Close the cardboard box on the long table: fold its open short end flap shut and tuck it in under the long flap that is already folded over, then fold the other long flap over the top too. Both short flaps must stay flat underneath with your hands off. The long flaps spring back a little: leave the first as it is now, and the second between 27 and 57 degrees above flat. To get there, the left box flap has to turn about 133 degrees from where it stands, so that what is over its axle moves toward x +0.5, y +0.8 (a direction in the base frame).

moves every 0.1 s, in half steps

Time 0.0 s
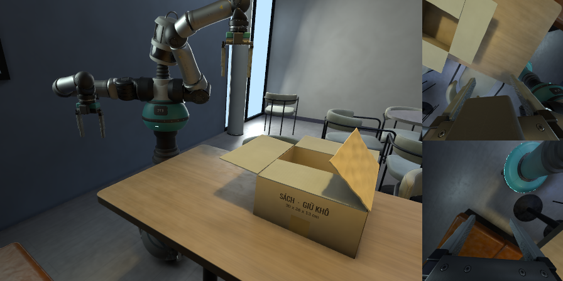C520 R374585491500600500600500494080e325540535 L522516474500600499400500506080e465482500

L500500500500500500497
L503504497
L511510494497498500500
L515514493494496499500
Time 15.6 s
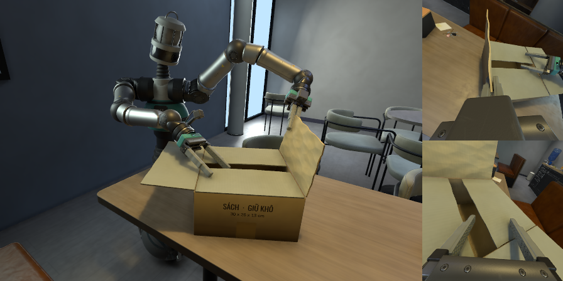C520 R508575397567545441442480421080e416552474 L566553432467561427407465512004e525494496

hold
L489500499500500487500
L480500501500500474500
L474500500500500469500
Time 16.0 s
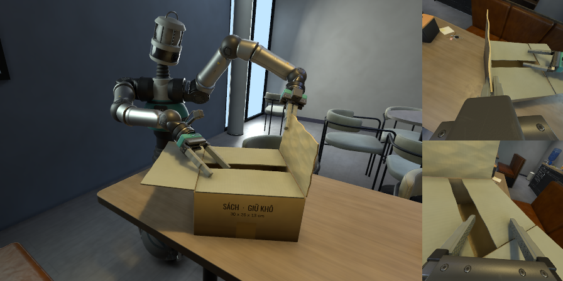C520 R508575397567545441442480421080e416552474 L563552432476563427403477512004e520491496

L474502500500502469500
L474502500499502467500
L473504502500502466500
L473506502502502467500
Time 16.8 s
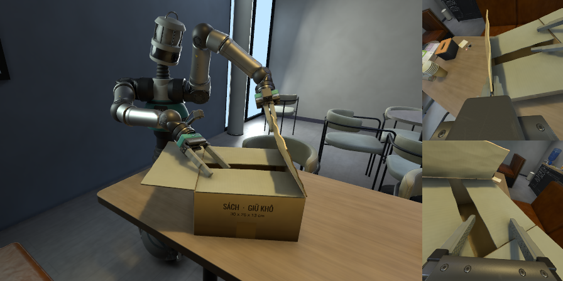C520 R508575397567545441442480421080e416552474 L552554433511564424405529512004e492482495

L476514502502502467500
L477516504502502467500
R498498501500498500496 L478516502501502470500
R491484508 L483514501502502477500
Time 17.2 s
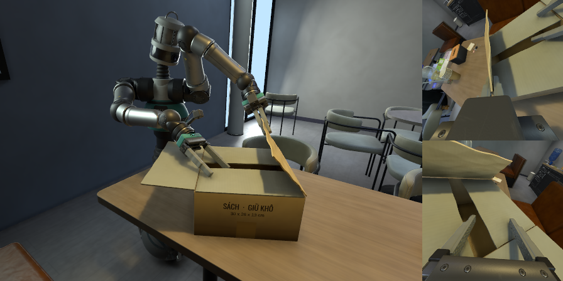C520 R508575397567545441443480420076e415552474 L548557433526559423415552511004e478484492

R480466514503498500493 L488512502502502483500
R467454522506496501500
R457448530506492501490
R446452535505490503500 L500504500503500500500
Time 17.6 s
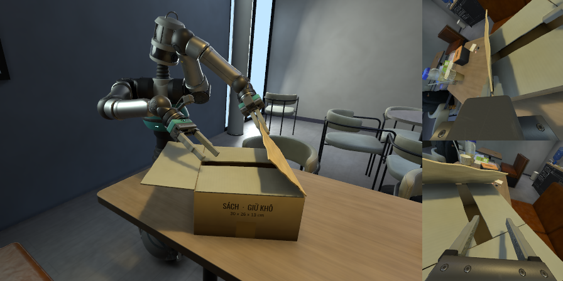C520 R500564403569547445446483417061e405549472 L547557433529557423418557511004e474487490

R435460538507490505487 L500504500503500500500
R425470541508488504500
R419482544509488505484
R414494543508486506500
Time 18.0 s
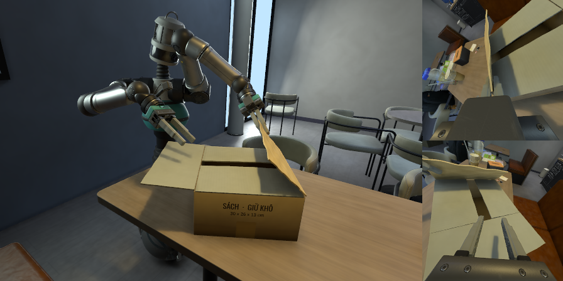C520 R483559412571553454454486412037e387546472 L547557433529557423419557511004e473487490

R412502544508486506483
R406516544509486505500
R408528543508486504484e414518535
R414548537507488499500e419528541
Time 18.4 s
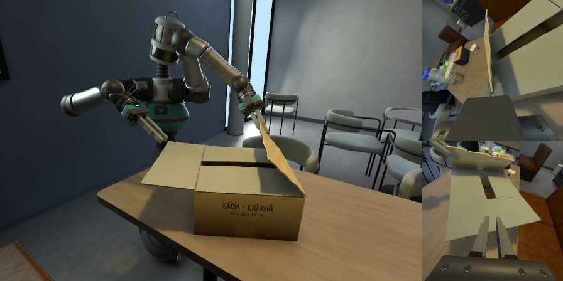C520 R463563422574557464463489408012e367548478 L547557433529557423419557511004e473487490

R429566533507488496492
R459584523506490498500
R494590515503494500495
R529580507
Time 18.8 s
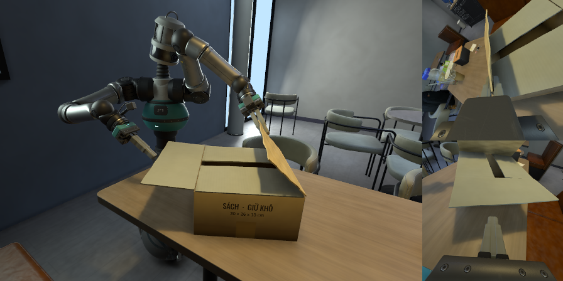C520 R455578427576557470468493405000e358558485 L547557433529557423419557511004e473487490

R552556501
R560516497
R554478497499502498500
R532446497499502496500
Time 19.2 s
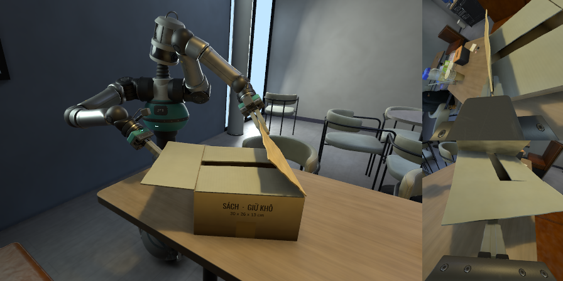C520 R468582426577557470468493406000e366560481 L547557433529557423419557511004e473487490

R512426498499500496500
R507414499499500496500
R516414500 L500504500
R533420499
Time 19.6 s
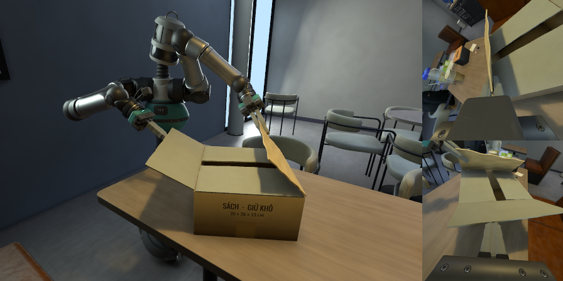C520 R471563426578554469468493406000e368553478 L547557433530557423419557511004e473487490

R549426496
R561438496
R571448495
R580462496
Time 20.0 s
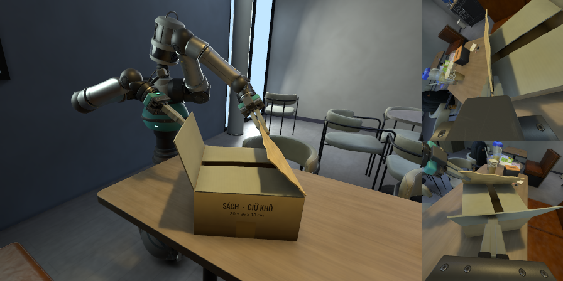C520 R483551425578555469468493406000e381543473 L547557433530557423419557511004e473487490

R586478497
R587496495
R586510494
R579524495497502497500
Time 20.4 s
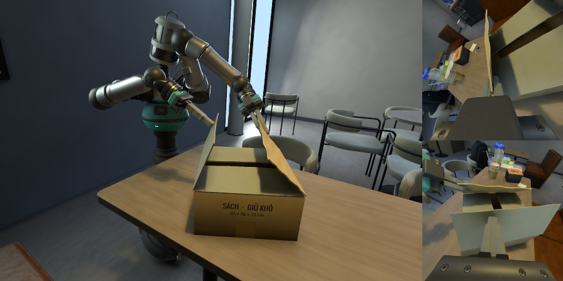C520 R502549424578555469468493406000e398539471 L547557433530557423419557511004e473487490

R567534496
R547532497499504496500
R530522499498506494500
R516512500
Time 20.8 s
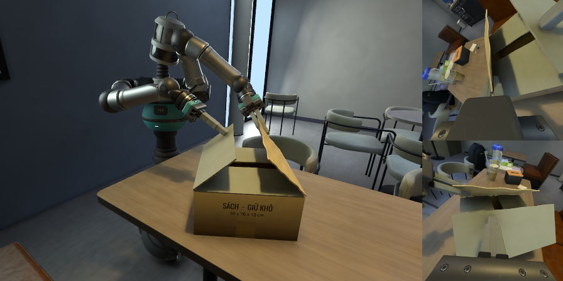C520 R513556424579552466465493407000e407542472 L547557433530557423419557511004e473487490

hold
hold
hold
R490490503500500500514
R479480507500500500529 L502504499
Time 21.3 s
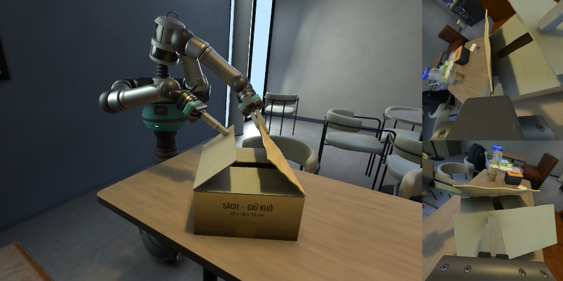C520 R513555424579551466464493407000e407542472 L547557433530557423419557511004e473487490

R475474508 L509504498
R476474509500500500536 L519504497501504502500
R478474511 L535504495501506502500e546494499
R476474509501500502533 L549504490501506502500e561496496
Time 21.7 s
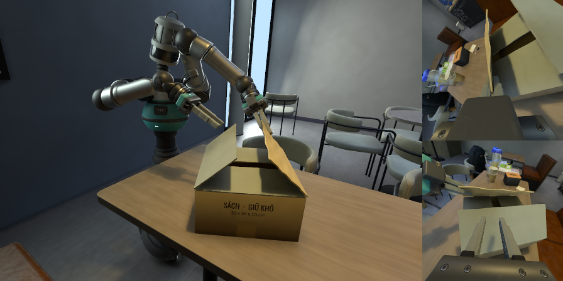C520 R507550426579551465464492407034e401540471 L550557433527557422419557514004e479486489

R476474509 L566504489501508502500
R476474509500500500530 L581504488503510500500
R478474511 L591504487503510500500
R478476511 L586504488502508499500e589518501
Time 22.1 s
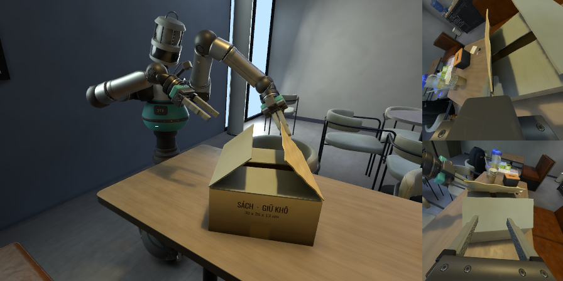C520 R502544429579551465464492407070e396537471 L566557430519557420420556521004e497488488

R487486506 L555504494502504499500e569498523
Le547478544
Le539472553
Le542474556
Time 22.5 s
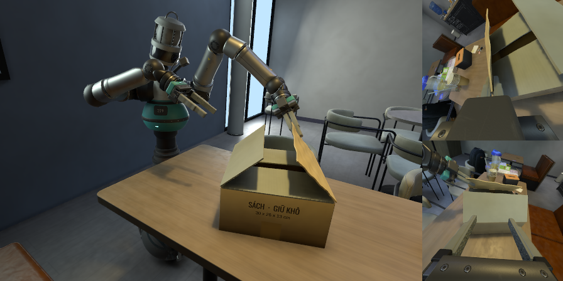C520 R500542430579551465464492407073e394536471 L572558429518557420421557523004e509485496

L503502500501500502500e546478558
Le549486559
Le550492560
R500500500500500500507 Le550500560
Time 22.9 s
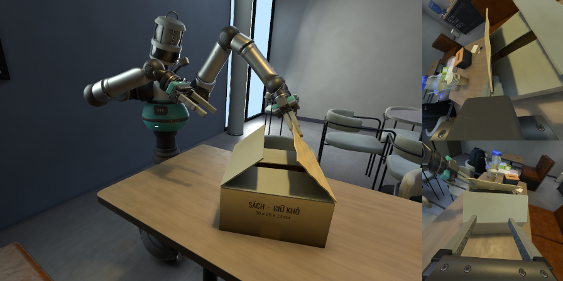C520 R500542430579551466464492407073e394536471 L573558429518558421421557523004e519482509

R497496500 L529500494498504501500
R494492502 L565500488498510501500e527536467
R494494502 L585500484498512501500e534550451
L587500483499510498500
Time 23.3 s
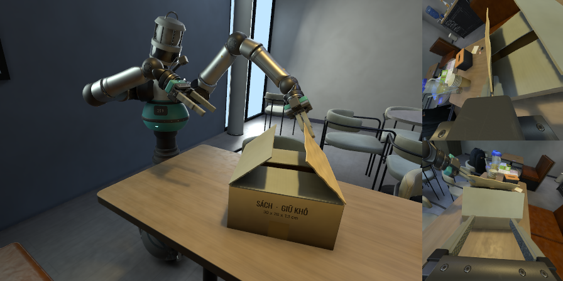C520 R499541430579551466464492407080e393536471 L581558428513558420422556528004e527488506

R500498500 L588500484499510498500
L587500483497510500500
L575500487497508500500
L559500490497506500500
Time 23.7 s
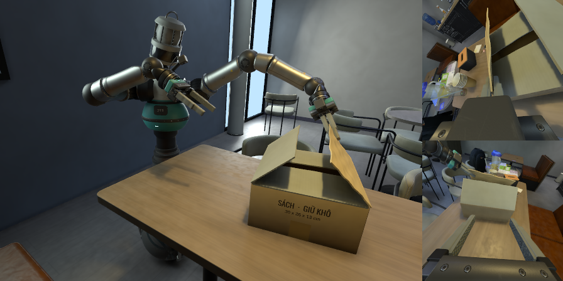C520 R499540430579551465464492407080e393536471 L601558425505558419425556536004e539505502

L548500489497506500500
L541502487497506500500
L532502492497504500520
L520500499e527582517
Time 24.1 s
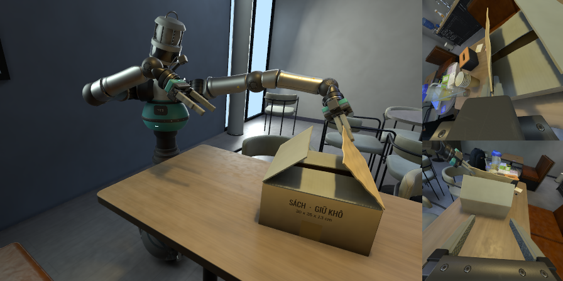C520 R499540430579551465464492407080e393536471 L610559423502559419427556539009e549526502

Le510538512
hold
L499498498498500501530
L502494506
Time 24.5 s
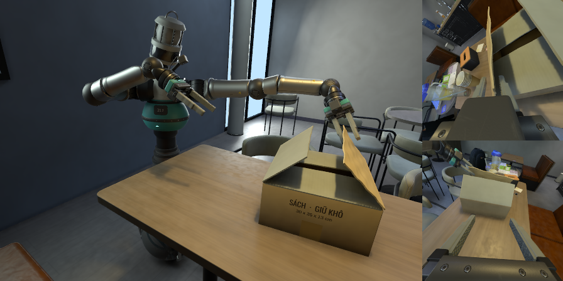C520 R499540430579551465464492407080e393536471 L610558423502558418427557539028e550531504

L503486516500500500533e496466501
L500476531e486424499
L496464545500500500526e481412505
L498462554
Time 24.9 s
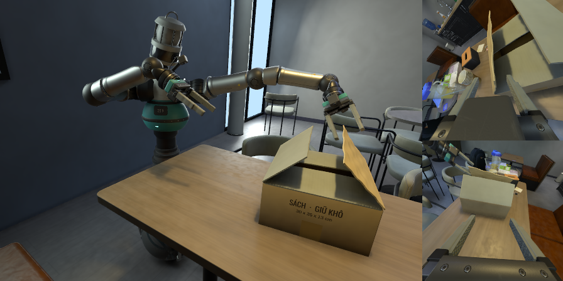C520 R499540430579551466464492407080e393536471 L610553429501558418427556539069e548518505

L499464552502500499511
L499472540
L499482524
L500494513
